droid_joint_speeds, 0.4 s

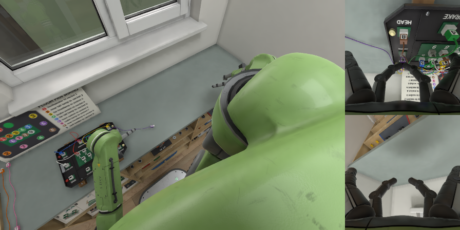R joints 70 -21 74 63 57 -115 -88, 323 -621 147, 44 -24 -87, 48 88 0, 126, tips 18 -98 131, 18 104 128, -18 21 146, -18 -22 147. L joints -29 -22 32 107 24 -113 -28, 455 52 61, 48 -1 -88, 1 100 -1, 126, tips 18 98 131, 18 -104 128, -18 -7 146, -18 9 146. Torso joints 640. Base. Camera 84 -41 729, 39 -29 -87, -60 -80 0

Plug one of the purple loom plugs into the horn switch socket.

[0.00, 0.00, 0.00, 0.00, 0.00, 0.00, 0.00, 0.00, 0.000, 0.000, 0.000, 0.000, 0.000, 0.000, 0.000, 0.000, 0.000, 0.000, 0.000, 0.000, 0.00, 0.00, 0.00, 0.00, 0.00, 0.00, 0.00, 0.00, 0.000, 0.000, 0.000, 0.000, 0.000, 0.000, 0.000, -0.016, 0.008, 0.000, 0.009, 0.006, 0.000, 0.000, 0.000, 0.000]
